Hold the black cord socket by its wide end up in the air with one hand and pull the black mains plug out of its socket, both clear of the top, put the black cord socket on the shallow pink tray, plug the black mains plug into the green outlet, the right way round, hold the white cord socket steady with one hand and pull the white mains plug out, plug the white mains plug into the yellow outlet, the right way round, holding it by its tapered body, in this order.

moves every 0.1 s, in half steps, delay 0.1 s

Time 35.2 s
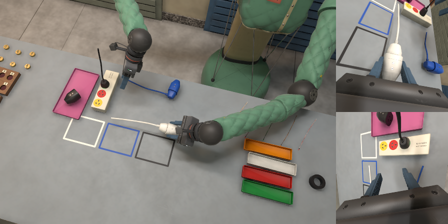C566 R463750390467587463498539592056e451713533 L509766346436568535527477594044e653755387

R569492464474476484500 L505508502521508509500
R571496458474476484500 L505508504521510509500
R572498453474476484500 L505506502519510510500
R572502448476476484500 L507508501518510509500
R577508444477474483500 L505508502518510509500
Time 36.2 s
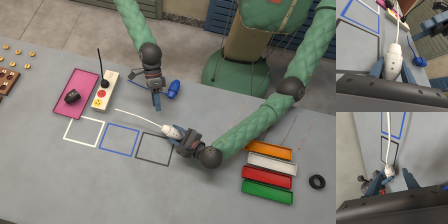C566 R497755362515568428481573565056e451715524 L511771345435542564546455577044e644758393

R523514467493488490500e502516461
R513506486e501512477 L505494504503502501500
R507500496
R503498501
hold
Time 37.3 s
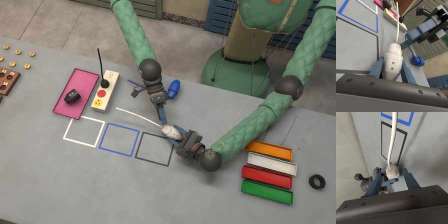C566 R503763351525564427482577561056e452720513 L511772345436539566548453574044e642757393

R513522473
R509512482
R507504492 L505494504
hold
hold
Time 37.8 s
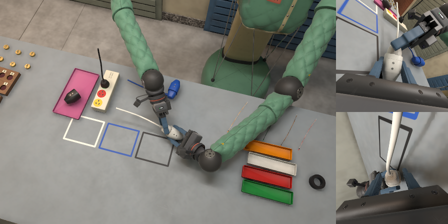C566 R505768345525564427482577561056e453723505 L511772346436539566548453574044e642758393

R501496502498500501460
R503496501500500500460
R503496501500500500460
R504496503500500500466
hold
L504494503
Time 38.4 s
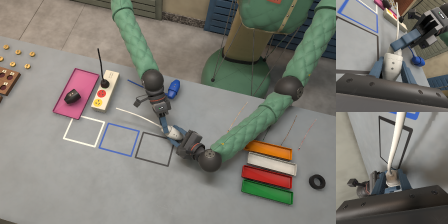C566 R505768344525564427482577561033e453723505 L511772346436539566548453574044e642758393

hold
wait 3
R494492505
R484486508
R479484511
R474482511
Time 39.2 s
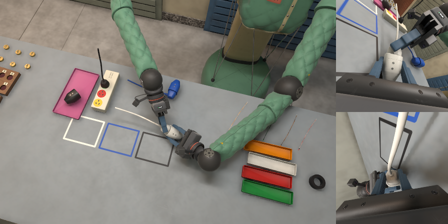C566 R504767345525564427482577561033e453722506 L510771346436539566548453574044e641757394

R472480510
R465478511
R458474515
R452470516
R461474516
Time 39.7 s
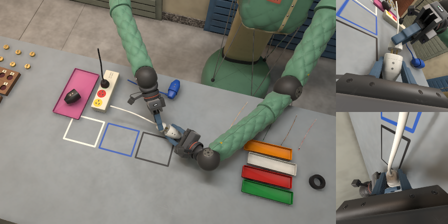C566 R497764347525564427482577561033e452722509 L510772346436538566548453574044e641757394

R482484509
R491490505
hold
hold
hold
R487496509505504506500 L502496504496498500500
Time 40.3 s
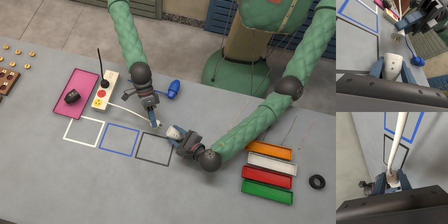C566 R493762348525564427482577561033e452720513 L511772345436539566548453574044e642758393

R470494516511512512500 L499496503490496498500
R453492522516518517500 L499496503486492496500
R443490525519520519500 L500494500486490494500
R435486527520522521500 L499496498483490493500
R435484527520522521500 L496494500481492494500
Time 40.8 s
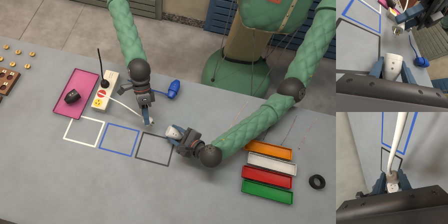C566 R482761353507574433481567572033e452718514 L510772345434548558542459581044e647759392

R430482530522524520500e501492484 L494494501480490492500
R428480531522524520500e500486479 L496494500480488492500
R428478531523522522500e501492481 L496494500480490492500
R429478533523522522500e502500474 L498494501480490492500
R525504491495494494500e501504488 L503500501500500500500
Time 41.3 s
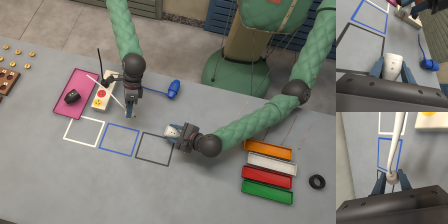C566 R464757360483583448486551585033e452716513 L509771346433558546534469589044e650759390

L499498503
hold
hold
L504496503
L504496503
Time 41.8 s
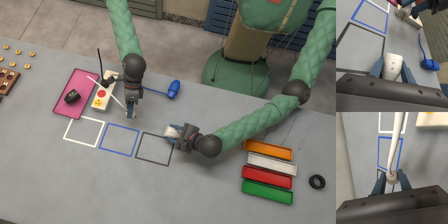C566 R467758358486583445485553584033e452715514 L509772345433558546534469589044e650759390

hold
hold
hold
Le492472493
Le502456483
L504492500e500450482
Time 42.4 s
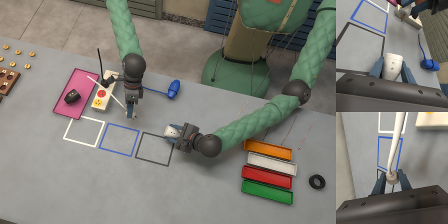C566 R467759359486583445485553584033e452716513 L508772346433558546534469589044e651758389

Le495452487
Le493452488
Le490454489
Le485466497
hold
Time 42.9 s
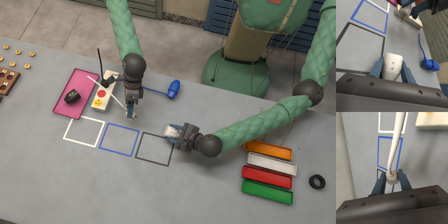C566 R467759359486583445485553584033e452716514 L508771345433558546534469589044e657745382

hold
hold
R487496509505506506500 L504496503495498498500
R470496516511512512500 L501496502491494496500
R454492524516518517500 L500496500486492494500
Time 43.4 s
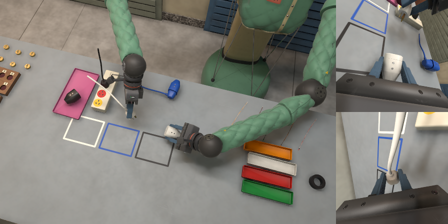C566 R465759359482584448486550585033e452716513 L509772345433560544533471590044e658743381

R443490530522522520500 L500496500483492493500
R436488534523524522500 L500496500480490492500
R434486533524524524500 L500496500479488491500
R435486534524522524500 L503496501479488491500
R435486536526524523500 L503494501479490491500
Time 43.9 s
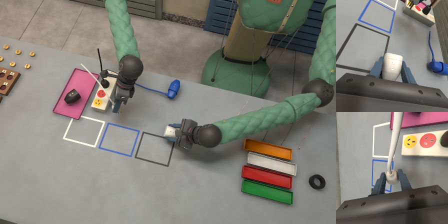C566 R450757366461586467495534594033e452715510 L508772345435570529524482595044e661738379

R440488536525524521500 L505492502481490490500
R443490534523522522500e505498461 L506494503480490488500
R451496531524522524500e506498456 L507498501483490489500
R459502529526522523500 L507502501485492490500
R468510526526522523500 L506512499490494494500
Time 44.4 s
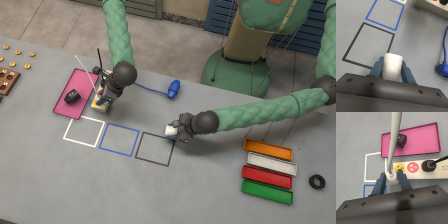C566 R434756374440580496510513599033e453714503 L508772345440580510513498599044e663728376

R479514520522518520500 L504518500
R489512513517514516500 L505520502
R494508510511510512500 L504514503
R500502504505506506500
hold
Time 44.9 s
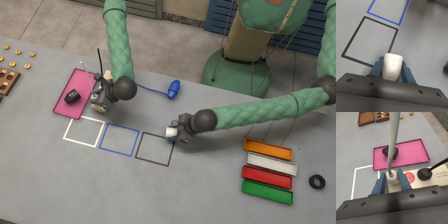C566 R428760379429568519525498597033e455715495 L509777344443582505511502599044e663727376

hold
hold
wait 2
R504504503499500498500
R504512503
R502512504501500497500
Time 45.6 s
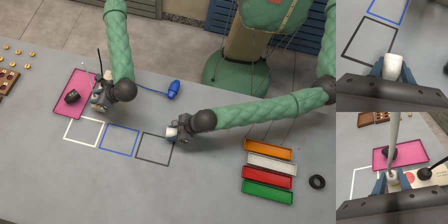C566 R428761379430568520525498597033e455716495 L509777344443582505511502599044e663728376

R501510502
R501508502
R504508503
hold
hold
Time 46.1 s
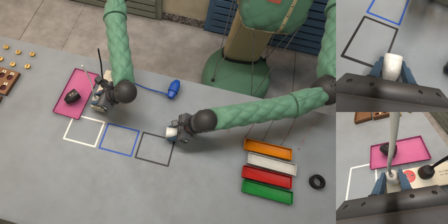C566 R428765379431569520525497597033e455716495 L509777344443582505511502599044e663728376

R501498502
hold
hold
R501508502
R501518502
R501522502
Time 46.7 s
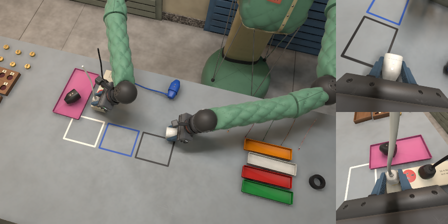C566 R428766379430569520525498597033e455717494 L509777344443582505511502599044e663728376

R501526502
R501530502499500498500
R501534502
R501530502
hold
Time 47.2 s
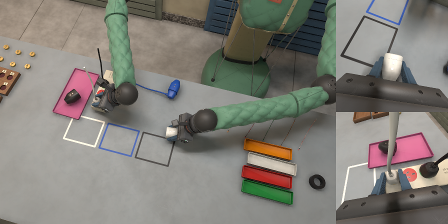C566 R428768379429568520526498597033e455718494 L509777345443582505511502599044e663728377

hold
R501532502
R501534502
R501536502
R501532502
hold
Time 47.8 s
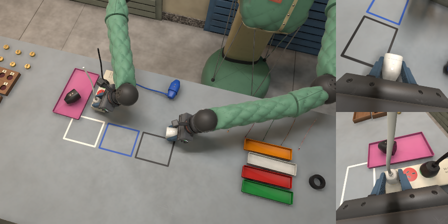C566 R428769379429568520526498597034e455718493 L509777344443582505511501599044e662728377

hold
R501514502
R501504502
R501498502 L501498502
R501496502501500497523 L502498504498500501518
R504494503 L504498503
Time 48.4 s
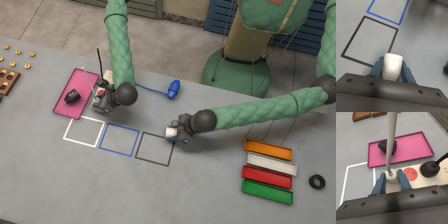C566 R428769379430569520526498597033e455718494 L509777344443582505511502599044e663728377

hold
hold
R505494502 L506490503
R515482499 L516476501
R529470494 L529460499
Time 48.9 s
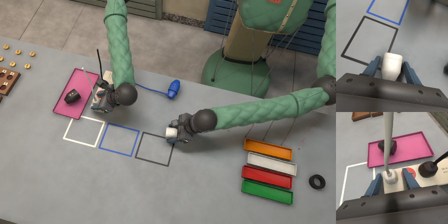C566 R428769379430569520526498597056e455718494 L509776344443582505511502599062e664727376

R544456488 L542442498
R552446484500500500506 L551428498
R549440477 L552420495
R539438471500500500500 L549418495
R523446466e513484448 L541426496
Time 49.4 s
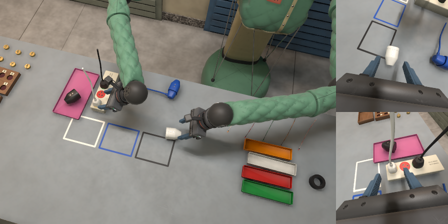C566 R440755373430569520526498597062e456715488 L522757343442582504511502599062e677717372

R513452464 L534432496
R506462472 L526448498
R507474483 L520464499
R503486494 L512480501
hold
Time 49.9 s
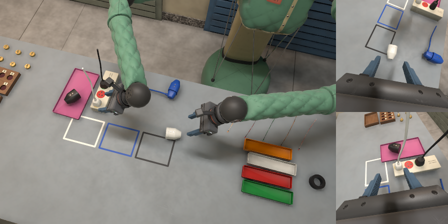C566 R442747367431569520526497597062e458712481 L528746342442582504511502599062e683712371

hold
R503496501
hold
hold
L504496503
hold
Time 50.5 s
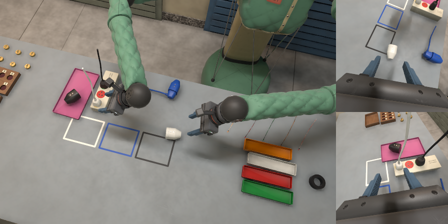C566 R442747366431569520526498597062e459712481 L528746342442582505511502599062e683712371

hold
hold
hold
hold
hold
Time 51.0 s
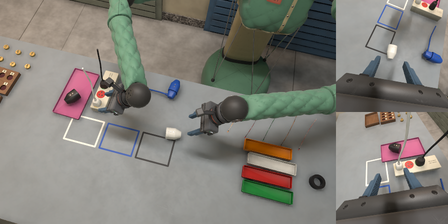C566 R442747367431569520526498597062e459712481 L528746342442582505511502599062e683712371

done
